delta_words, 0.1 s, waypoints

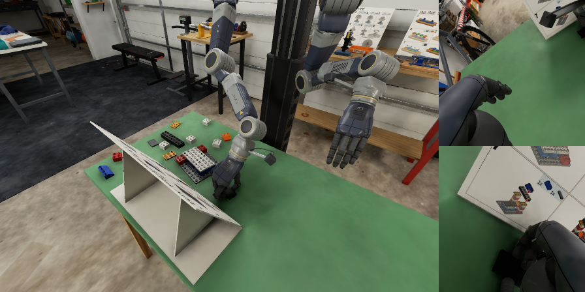R 14 567 437, 0 100 1, -78 0 -63, 17, tips 17 23 106, 18 67 107, 6 44 74, -10 40 66, -21 39 60. L 332 398 461, 0 100 0, 56 0 83, 96, tips 15 12 123, 21 -106 124, 4 -106 125, -13 -107 122, -28 -104 102. Base. Camera 563, -1 63 77, 100 2 0

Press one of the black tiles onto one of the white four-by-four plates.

R right 1 down 1 away 1 tipaway 0 close 16t500505499i500496499m500500498r500500498l500500498 L left 1 B500500500
